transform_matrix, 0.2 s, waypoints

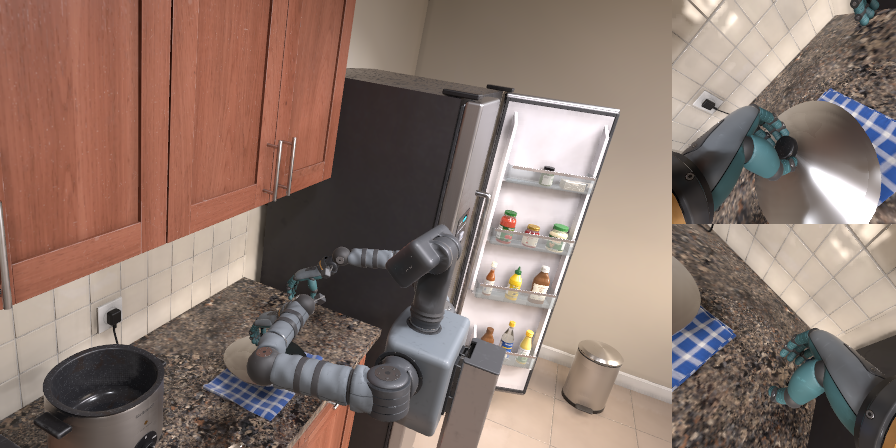R 549 -352 1032, 7 1 -100, 98 18 7, 52, tips 15 13 124, 21 80 125, 4 80 125, -13 81 122, -27 83 109. L 494 -75 1029, 8 -2 -100, -98 21 -8, 35, tips 15 -22 124, 20 -71 125, 4 -73 125, -12 -67 122, -27 -68 109. Camera -118 1004 1886, 37 -86 -35, -89 -43 14
right matrix: -0.176 0.982 0.071 0.549 0.984 0.176 0.014 -0.352 0.001 0.072 -0.997 1.032; gripper: 0.052; thumb: 0.015 0.013 0.124; index: 0.021 0.080 0.125; middle: 0.004 0.080 0.125; ring: -0.013 0.081 0.122; little: -0.027 0.083 0.109
left matrix: -0.207 -0.975 0.075 0.494 -0.978 0.206 -0.022 -0.075 0.006 -0.078 -0.997 1.029; gripper: 0.035; thumb: 0.015 -0.022 0.124; index: 0.020 -0.071 0.125; middle: 0.004 -0.073 0.125; ring: -0.012 -0.067 0.122; little: -0.027 -0.068 0.109

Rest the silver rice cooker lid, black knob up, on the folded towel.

right matrix: -0.176 0.982 0.070 0.549 0.984 0.176 0.013 -0.352 0.001 0.071 -0.997 1.032
left matrix: -0.207 -0.975 0.076 0.493 -0.978 0.206 -0.023 -0.081 0.007 -0.079 -0.997 1.007; gripper: 0.020; thumb: 0.016 -0.045 0.117; index: 0.020 -0.057 0.122; middle: 0.005 -0.063 0.122
